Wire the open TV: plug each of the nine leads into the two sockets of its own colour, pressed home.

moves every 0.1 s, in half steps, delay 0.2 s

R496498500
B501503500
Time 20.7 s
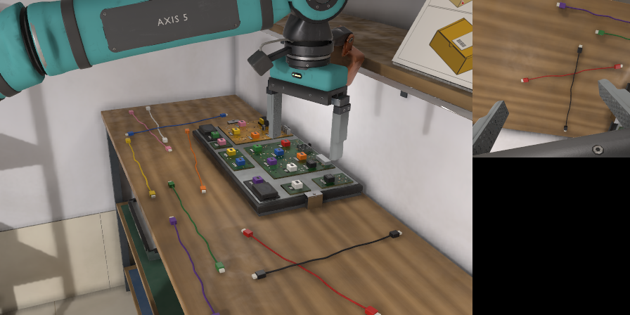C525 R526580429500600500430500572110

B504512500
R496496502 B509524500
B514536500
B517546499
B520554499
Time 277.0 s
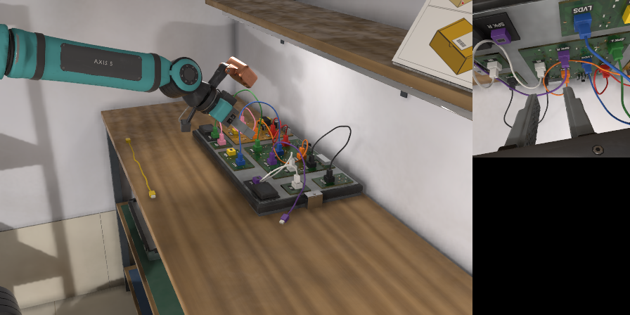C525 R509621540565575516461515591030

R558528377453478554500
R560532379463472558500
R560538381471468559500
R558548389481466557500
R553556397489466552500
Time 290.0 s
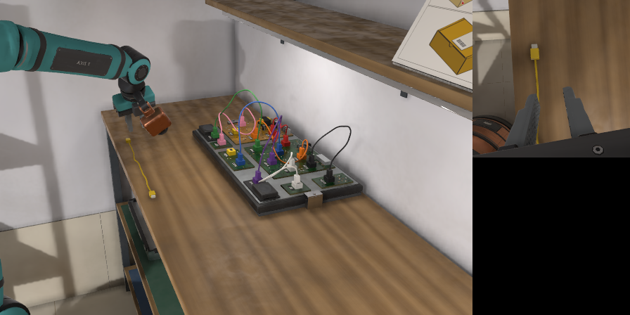C525 R420640609488591539589493545030

R475528527
hold
R496504504
hold
hold
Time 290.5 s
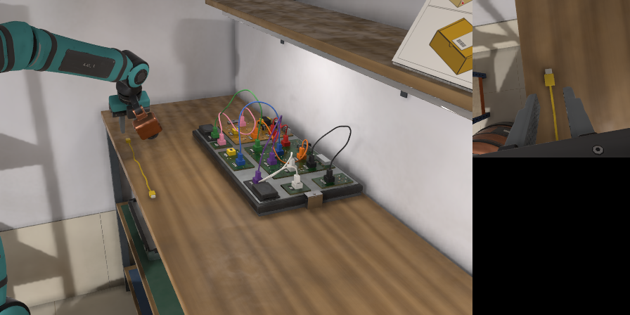C525 R416645614483591537590499543030

hold
hold
hold
hold
R500498496
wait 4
R494520504498512502500
R487540509498522502500
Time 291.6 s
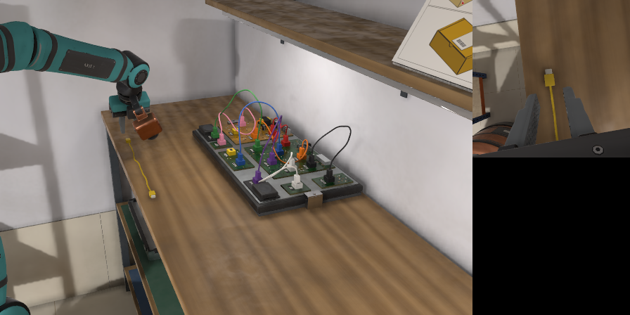C525 R416645613483591537590499543030

R487550515498522502500
R489546515
R493534514
R495526510
hold
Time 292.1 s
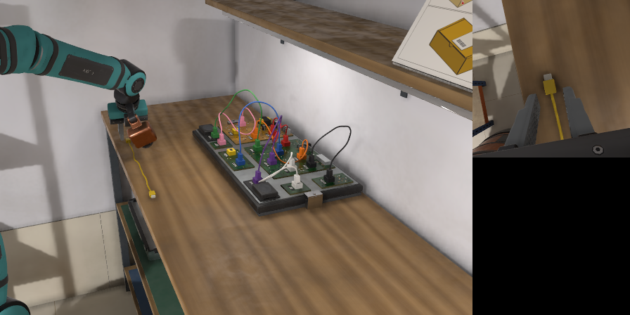C525 R414653616486591538594501534030

R498508502
hold
hold
R500498498500500500470
hold
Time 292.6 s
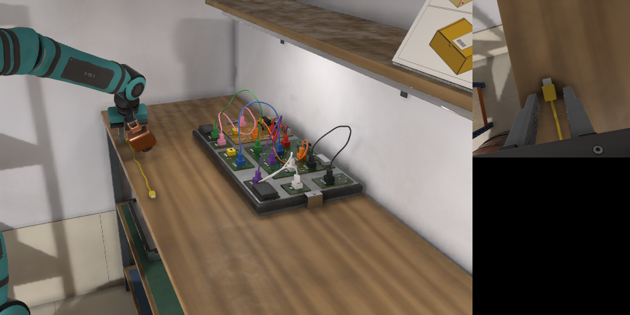C525 R414655617486591538594501534030

hold
hold
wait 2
R508472498504498492500
R522448501507494484500
R554432505506482468500
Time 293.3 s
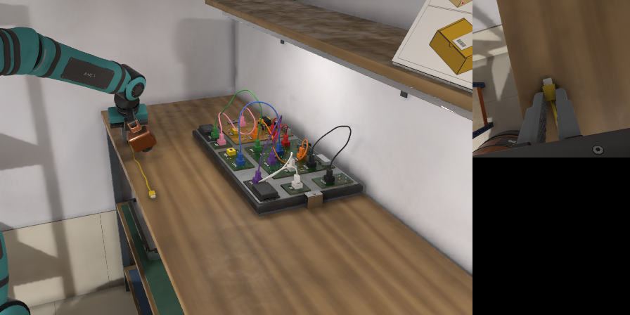C525 R414654617487591538594499534013

R588434511498472456500
R611440514493462444500
R623442514487456437500
R623440514483450433500
R621438514480448431500
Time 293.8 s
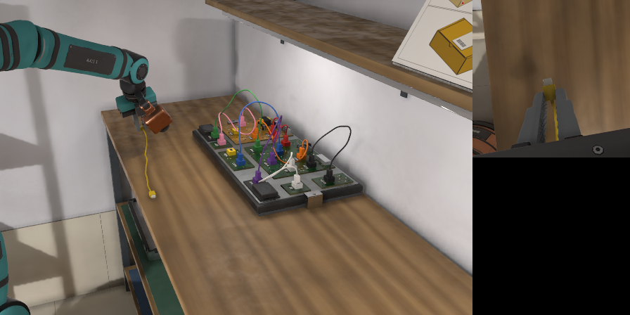C525 R429643619505593536582476551013

R617436514478446431500
R615434516476446431500
R615434516473446433500
R615432516473446433500
R619434516471448432500
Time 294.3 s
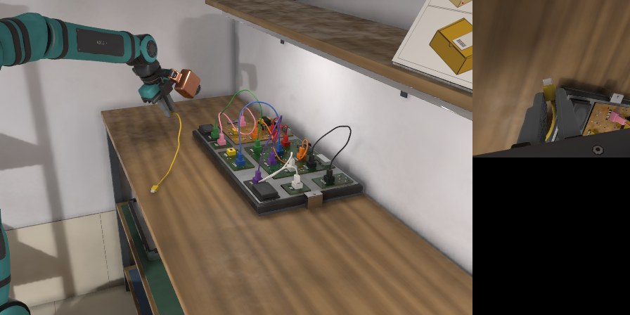C525 R453631622535589529542457580013

R623436518471448432500
R629444519469450434500
R633456519469452438500
R627488515467456446500
R618526512464460454500
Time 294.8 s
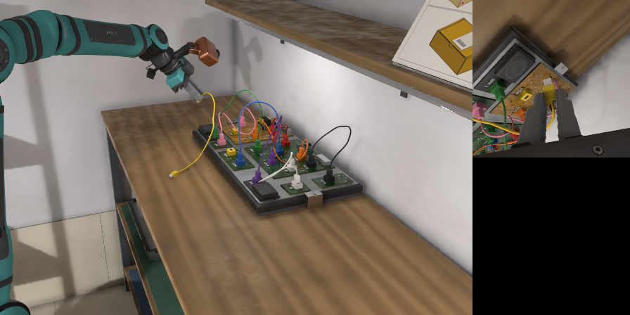C525 R477620626560574529494468594013

R592558507464466466500
R564578501467472476500
R538578498473480487500
R518568497480486493500
R506546496488492497500
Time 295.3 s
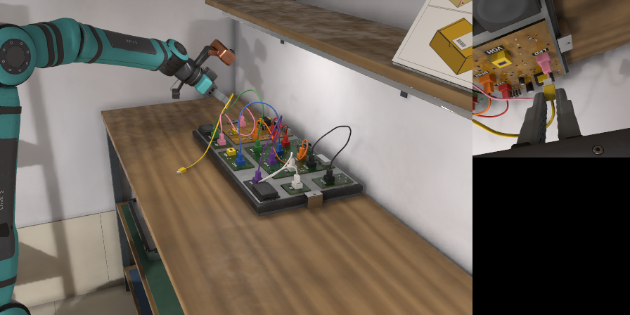C525 R494631628570566528467496594013

R502524496
hold
R500502498
hold
hold
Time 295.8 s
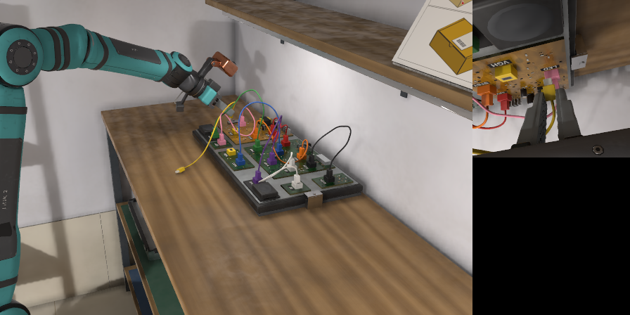C525 R495636627569567527464499593013

hold
hold
hold
R500498498500500500507
R498506496
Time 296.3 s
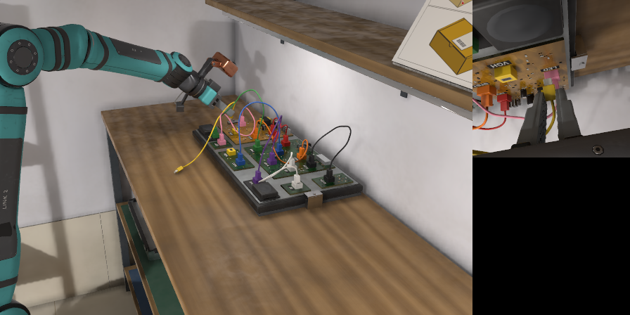C525 R495636627569567527464499593013

R501512490
R507514472
R517510451
R526502431
R528498425
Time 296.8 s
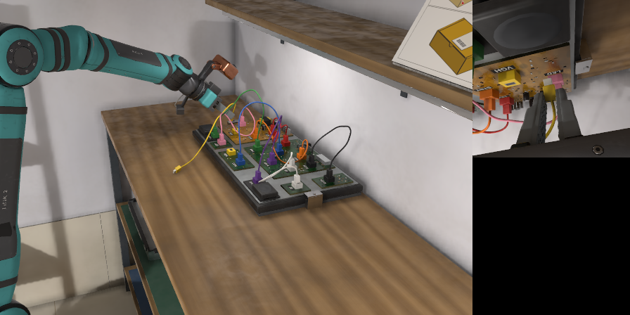C525 R496639623569567527464499593013

R519498443
R510500470
R503502490
R502502500
R504502500
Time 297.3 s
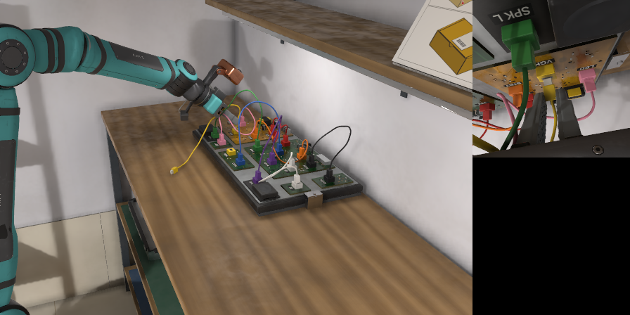C525 R499639615569567527464499593013

R508502500
R506502500
R502502500
R494502496
R486502493
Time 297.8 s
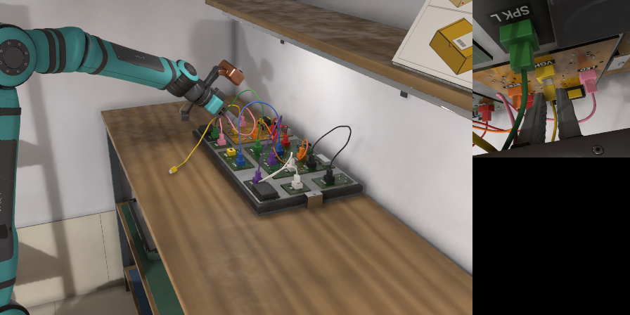C525 R500639616569567527464499593013

R484502493
R486502493
R490500495498500502507
R494500496
hold
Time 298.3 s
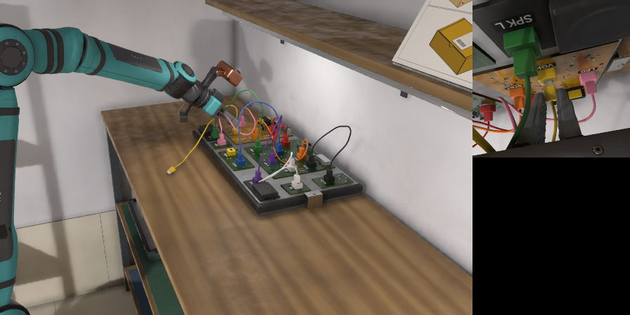C525 R498640615570566527464500593013

hold
hold
hold
hold
hold
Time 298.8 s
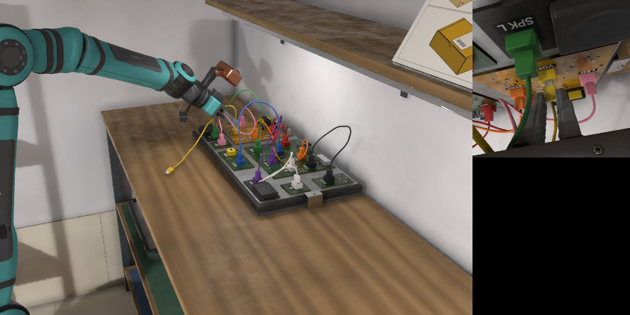C525 R498640615570566527464500593013

hold
hold
R500502498498500508490
R502506500493500516500
R502512500493500518500
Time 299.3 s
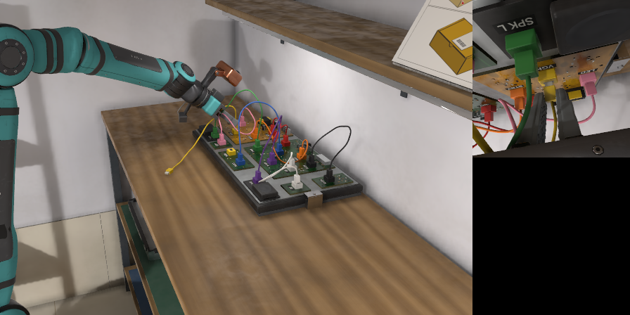C525 R498640615569567527464500593013

R500518500495500512500
R498522498500500498500
R496522498505500486500
R496522498509500478500
R496518498509500476500
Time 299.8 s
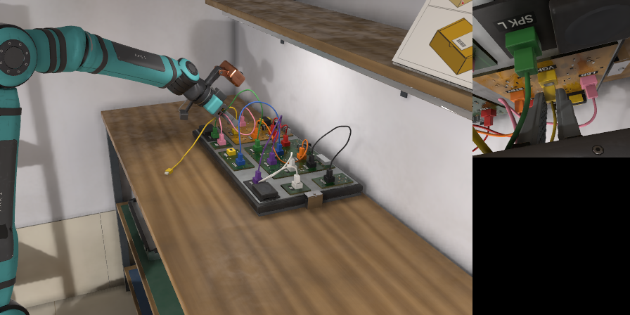C525 R498641615569568527464500593013

R498510498502500492500
R500506498495500510500
R500506500493500518500
hold
hold
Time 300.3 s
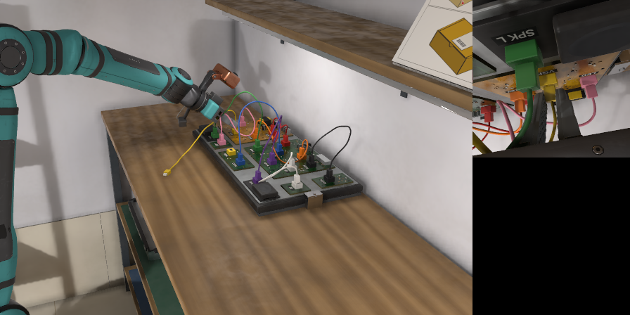C525 R498641615571565527464500593013

hold
hold
hold
R498502498500500502517
R500498498
hold
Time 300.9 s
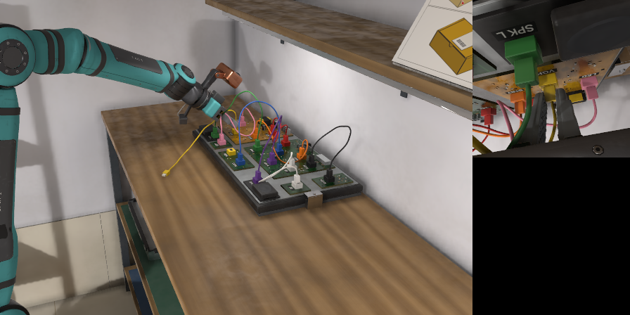C525 R498641615570567527464500593016

R496488496
R478470491502498500500
R459446484506496498500
R439422475508494494500
R428406468508492492500
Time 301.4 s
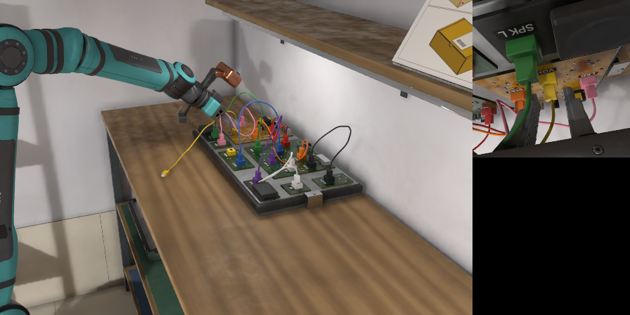C525 R496639614569567528464499593030

R422400464498490492500
R420398462484486493500
R422402452466482498500
R425410442450478501500
R428440428435474511500
